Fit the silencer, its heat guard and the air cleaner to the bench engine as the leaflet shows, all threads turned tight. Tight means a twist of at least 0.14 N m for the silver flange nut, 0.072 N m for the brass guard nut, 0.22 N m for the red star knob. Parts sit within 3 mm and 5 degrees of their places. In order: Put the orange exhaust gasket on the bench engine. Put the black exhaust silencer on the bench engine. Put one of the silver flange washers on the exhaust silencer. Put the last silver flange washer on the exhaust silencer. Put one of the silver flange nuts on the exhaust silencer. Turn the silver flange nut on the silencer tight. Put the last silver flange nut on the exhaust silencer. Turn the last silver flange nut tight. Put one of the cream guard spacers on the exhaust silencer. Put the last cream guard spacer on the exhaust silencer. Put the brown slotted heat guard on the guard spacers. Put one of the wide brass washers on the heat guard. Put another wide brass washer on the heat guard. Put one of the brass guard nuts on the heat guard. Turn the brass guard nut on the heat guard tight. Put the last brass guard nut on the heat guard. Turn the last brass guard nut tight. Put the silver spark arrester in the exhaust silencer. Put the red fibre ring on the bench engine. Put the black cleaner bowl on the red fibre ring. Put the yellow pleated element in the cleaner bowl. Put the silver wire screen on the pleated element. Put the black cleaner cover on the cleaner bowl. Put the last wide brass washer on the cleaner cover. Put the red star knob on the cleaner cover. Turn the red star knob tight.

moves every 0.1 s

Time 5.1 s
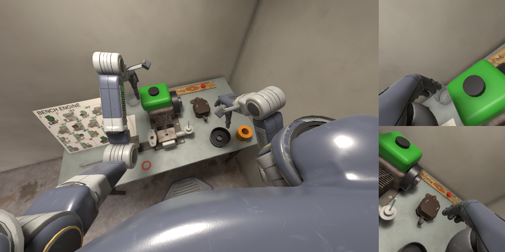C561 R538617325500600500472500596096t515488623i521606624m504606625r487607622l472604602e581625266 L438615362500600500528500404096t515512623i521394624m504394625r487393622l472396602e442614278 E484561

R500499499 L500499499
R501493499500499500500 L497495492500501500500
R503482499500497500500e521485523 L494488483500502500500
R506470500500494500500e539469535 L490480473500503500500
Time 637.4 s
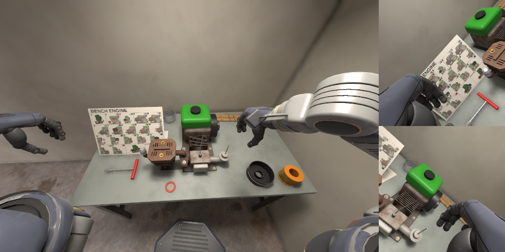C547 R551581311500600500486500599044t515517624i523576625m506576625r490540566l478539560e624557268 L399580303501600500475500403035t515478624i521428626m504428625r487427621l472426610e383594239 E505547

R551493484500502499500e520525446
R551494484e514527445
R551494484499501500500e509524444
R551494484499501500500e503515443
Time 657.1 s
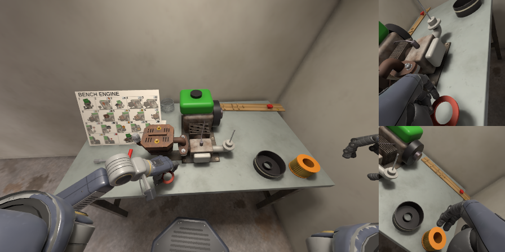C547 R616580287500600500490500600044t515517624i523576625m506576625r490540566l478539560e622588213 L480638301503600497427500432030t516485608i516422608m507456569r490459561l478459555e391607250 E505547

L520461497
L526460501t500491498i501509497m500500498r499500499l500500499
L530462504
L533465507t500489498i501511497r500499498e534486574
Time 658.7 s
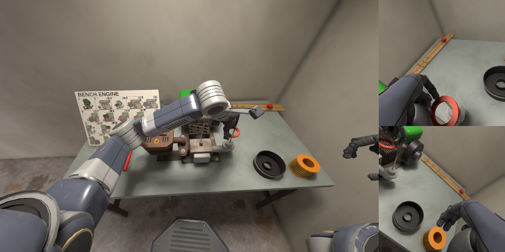C547 R616580287500600500490500600044t515517624i523576625m506576625r490540566l478539560e622588212 L546598331521597486447499415030t516484609i516422608m507455563r490457557l478458552e450586316 E505547

L520507528498491494500
L509509522499493495500
L502507513
L499502505500499499500
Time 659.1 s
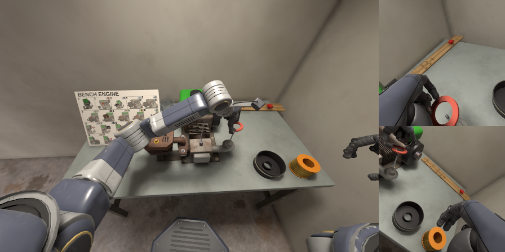C547 R616580286500600500490500600044t515517624i523576625m506576625r490540566l478539560e622588212 L551601339527595486454500411030t515484609i516422608m507455563r490457557l478458552e454588315 E505547

L498500500
hold
hold
hold
L499509499
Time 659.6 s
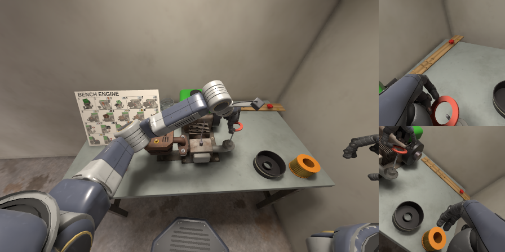C547 R616580286500600500490500600044t515517624i523576625m506576625r490540566l478539560e622588212 L551601339527595486454500411030t515484609i516422608m507455563r490457557l478458552e454588315 E505547

L500519498501499499500
L500526498e494513495
L499529499
L499529500
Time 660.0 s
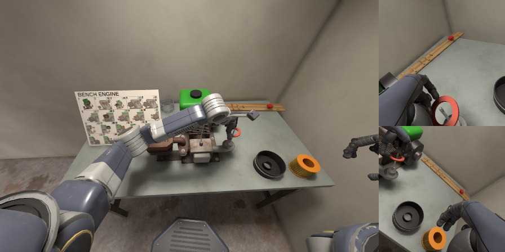C547 R616580286500600500490500600044t515517624i523576625m506576625r490540566l478539560e622588212 L551610339528595487455501411030t515484609i516422608m507455563r490457557l478458552e452594313 E505547

L499528499
L499526499
L499523499
L499520499
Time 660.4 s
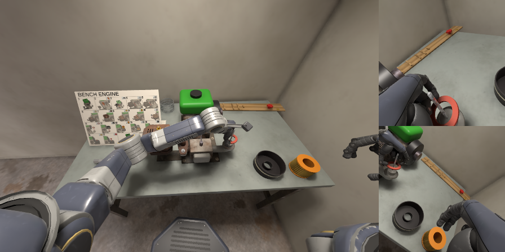C547 R616580286500600500490500600044t515517624i523576625m506576625r490540566l478539560e622588212 L551623339528595487455501411030t515484609i516422608m507455563r490457557l478458552e450600310 E505547

L499518499
L499516499
L499513499
L499510499e498502499
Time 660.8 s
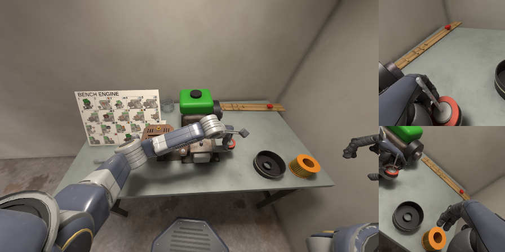C547 R616580286500600500490500600044t515517624i523576625m506576625r490540566l478539560e622588212 L551631339528595487455501411030t515484608i516422608m507455563r490457557l478458552e450604307 E505547

L499508499t500488497i502512496r500500499l500500499
Lt500496499i501504499
Lt500501501i500499501r500500501l500500501
Lt499502503i499498504r500500501l500500501
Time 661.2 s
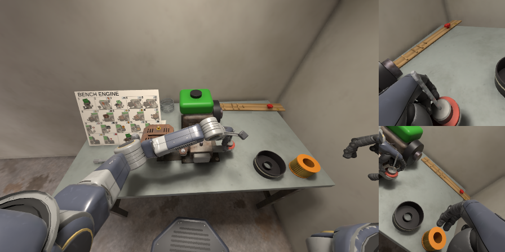C547 R616580286500600500490500600044t515517624i523576625m506576625r490540566l478539560e622588212 L551633339528595487455501411030t515484608i516422608m507455563r490457556l478458551e449604307 E505547

Lt500504505i499496506
Lt500504506i499495507m500500501
Lt499504505
L499501499t498504504
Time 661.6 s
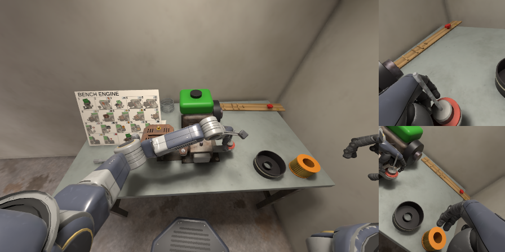C547 R616580287500600500490500600044t515517624i523576625m506576625r490540566l478539560e622588212 L551633339528595487455501411035t515486614i515417616m507455564r490457557l478458552e449604308 E505547

Lt498506504i500498504m500501502r500501502l501500501
L499503498t498509506i500497505m500501505r500500503l501501503
L499503498t498508504i500497504m500501507r500502505l500501503
L499503497t499509504m500500506r500500504l501502505
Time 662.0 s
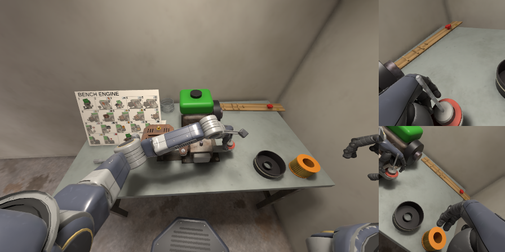C547 R616580287500600500490500600044t515517624i523576625m506576625r490540566l478539560e622588213 L551633340528595486455500411041t513491619i515413621m507457568r490458560l478459555e449604308 E505547

L500498498t501503501i500499501m500500505
L499493499r500500502
L499491499m500500502l500500502
L499494499t501500500r500501501
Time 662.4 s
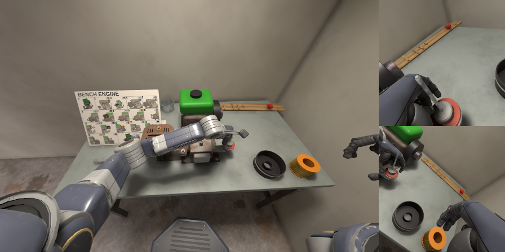C547 R616580286500600500490500600044t515517624i523576625m506576625r490540566l478539560e622588212 L551631339528595487455501411044t514494620i515412622m507457573r490458564l479461558e449603308 E505547

Lr500501501
Lr500501501
Lr500501501
Lr500500501
Lr500500501
hold
L499499499
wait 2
Rt500498500i500503500
Rt500486501i500517499m500509500r500499505l501500501
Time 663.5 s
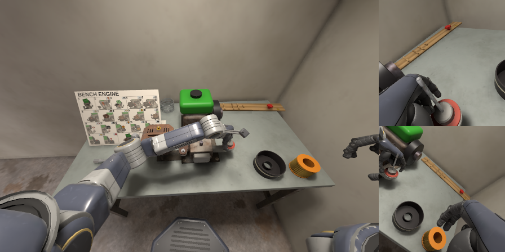C547 R616580286500600500490500600046t515516624i523578625m506577625r490540566l478539560e622588212 L551630339528595487455501411044t515494620i515412622m507456574r490460566l479461559e449603308 E505547

Rt500468497i499536492m499525498r498509529l501500515
Rt500456488i498545485m498541491r495545548l497521540
Rt499461482i497533486m498544484r493581536l490561540
Rt498476485i498521488r498580510l490584509
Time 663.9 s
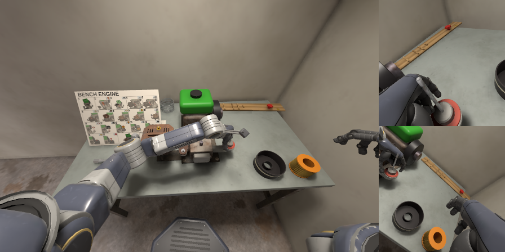C547 R616580286500600500490500600096t514470613i521624612m505622614r483597617l473575606e622588212 L551630339528595487455501411044t515494620i515412622m507456574r490460566l479461559e449603308 E505547

Rt501490491m499515491r502545494l493566485
Rt501497496r504518492l498531479
Rr502508495l500509490
R499498499t500499499r501506496l500504495 L499497499
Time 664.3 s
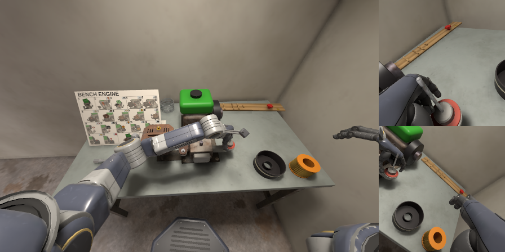C547 R616580286500600500490500600096t515464606i521630607m504630609r487629606l469623586e622588212 L551630339528595487455501411044t515494620i515412622m507456574r490460566l479461559e449603308 E505547

R499492499e500493501 L499492499e501491501
R499485499e500486501 L500485499e500484501
R499479499e501480502 L499479499e501480501
R498475499e502476503 L499475499e502479501
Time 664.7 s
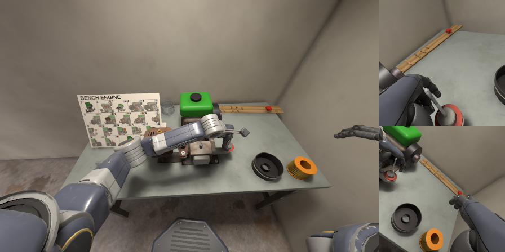C547 R616579287500600500490500600096t515464606i521630607m504630609r487631604l469625583e622588213 L551629339528595487455501411044t515494620i515412622m507456574r490460566l479461559e449604308 E505547

R498476499e501477502 L499476499e501479501
R499480499e500480501 L499480499e501480500
R499481499e500481500 L499481499e500481500
R499480499e500481500 L499481499e501481500
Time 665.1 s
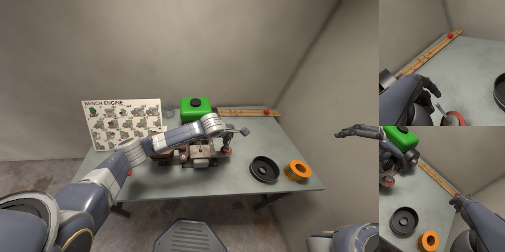C547 R615579287500600500490500600096t515464606i521630607m504630609r487631604l469625583e623587213 L551629339528595487455501411044t515494620i515412622m507456574r490460566l479461559e450603309 E505547

R499479499e500480501 L499480499e501480500
R499479499e500480501 L499479499e501479500
R499479499e500480501 L499479499e501479500
R499479498e500480500 L499479499e500479500
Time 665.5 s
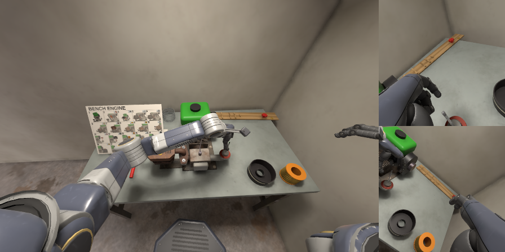C547 R616579287500600500490500600096t515464606i521630607m504630609r487631604l469625583e623586213 L551629339528595487455501411044t515494620i515412622m507456574r490460566l479461559e450602309 E505547

R499482499e499482500 L499482499e500481499
R499488499e498487499 L499488499e500485498
hold
hold
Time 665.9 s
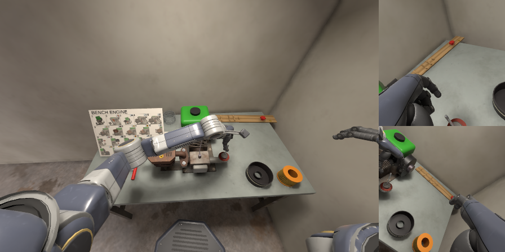C547 R616581287500600500490500600096t515464606i521630607m504630609r487631604l469625583e622588213 L551631339528595487455501411044t515494620i515412622m507456574r490460566l479461559e450603308 E505547

L499499500
hold
hold
R494508507t500501500i500498501m500499500r500498502l501499502 L496484498
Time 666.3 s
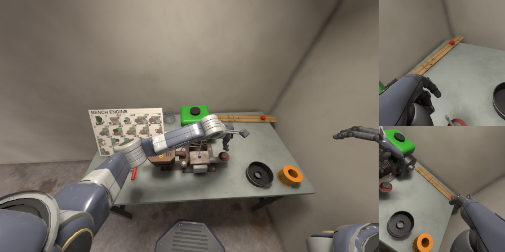C547 R616581287500600500491500600096t515464606i521630607m504630609r487631604l469625583e622588212 L551630339528595487455501411044t515494620i515412622m507456574r490460566l479461559e449603308 E505547

R490519516500499501500t500504503i500496502m500498501 L492469497500500501500
R487529522t500502501i500498501 L484462496500499502500
R486536525500499502500t500504504i500497502 L475459494501499502500e488482509
R486540525500498502500t500509506i500495503m500497501 L467461491501499502500e481484507
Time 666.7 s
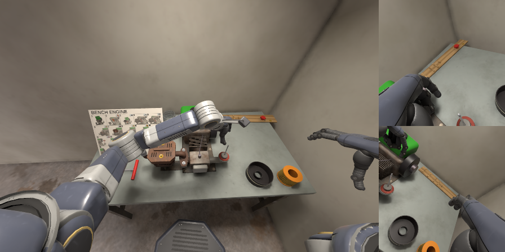C547 R610595297497600499489501599096t515467609i521626609m504628610r487629606l470623586e620596217 L543613337526596489456501410044t515494620i515412622m507456574r490460566l479461559e447597311 E505547

R486541523500497502500t500514509i500492505m500495502 L461464490501498502500e478487504
R487542522500498502500t500497498i500503499m500501500 L457469489501498502500e476490501
R489543521501498502500 L455472488500499503500e474492499
R490544520501498502500 L454475488500499503500e473493497
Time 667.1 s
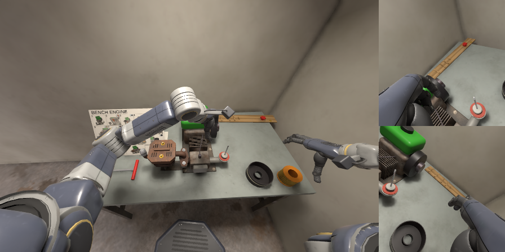C547 R605615308494600498485501599096t515468610i521627610m504628610r487629606l470623586e613609221 L524600333523597490459501409044t515494620i515412622m507456574r490460566l479461559e436593312 E505547

R490545519500498502500 L453477488501498503500e472492496
R490545517500497502500 L452480487501498503500e471492494
R491546515500497502500 L452482487500498503500
R492547513500498502500e481516502 L451483488500498503500e465489489
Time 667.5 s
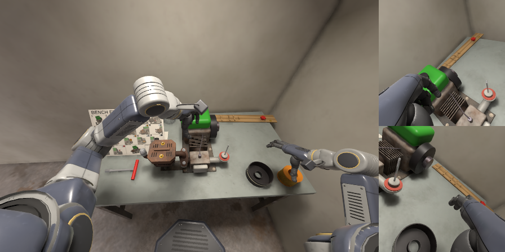C547 R601636315490599497481501598096t515466608i521628609m504629610r487629606l470623586e605618223 L504591327520598493462501407044t515494620i515412622m507456574r490460566l479461559e423590309 E505547

R493547512500498502500e482514501 L450483488501498503500e453476484
R495546509500498502500e482514501 L450485487501498504500e446468477
R496544506500499502500e483513501 L450487487500498504500e449472470
R498537503501499501500e486510500 L450487487500498503500e453478462
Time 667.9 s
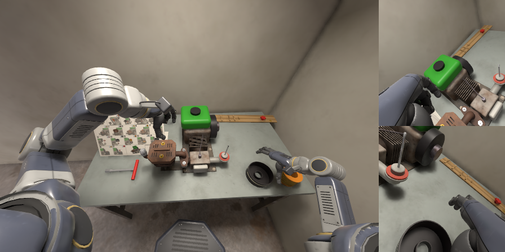C547 R599657319487599496478501598096t515466608i521628609m504629610r487629606l470623586e597624224 L481585322515599495465500406044t515494620i515412622m507456574r490460566l479461559e402579299 E505547

R499527501 L450487487501498503500e458487458
R500514499500500500500 L450489487501498503500e464489453
R500504499 L450490487500498503500e469495451
L450491487500498503500e473495446
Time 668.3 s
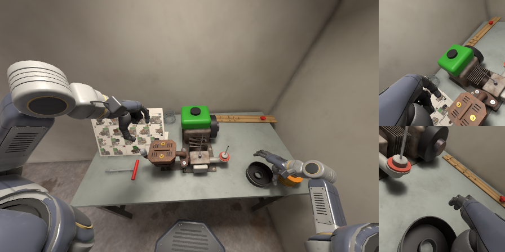C547 R599663320486599496478501597096t515466608i521628609m504629610r487629606l470623586e594626224 L462581318511599497468500405044t515494620i515412622m507456574r490460566l479461559e385574278 E505547

L450492488501498503500e481502449
L450492488501498503500e486504449
L450493487500498503500e489504448
L449494487500498503500e495507454
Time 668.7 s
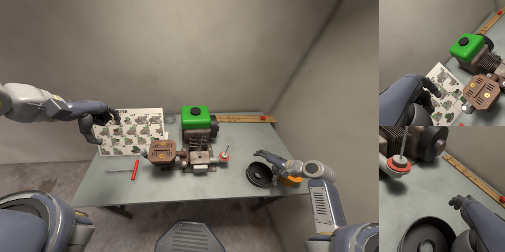C547 R599662320487599496478500598096t515466608i521628609m504629610r487629606l470623586e594626224 L437577312506600498471500404044t515494620i515412622m507456574r490460566l479461559e378575254 E505547

L449495487500499503500
L450497487500499503500
L450498488501498503500
L451500488501498503500e505511475
